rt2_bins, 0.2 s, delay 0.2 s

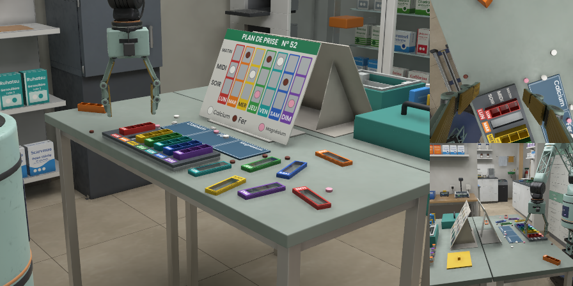R 691 513 72, -1 -1 -100, 89 -46 0, 118. Base. Camera -242 -1112 546, 58 76 -30, 79 -61 -1

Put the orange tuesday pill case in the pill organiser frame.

0 131 165 128 128 127 110 84 128 128 128
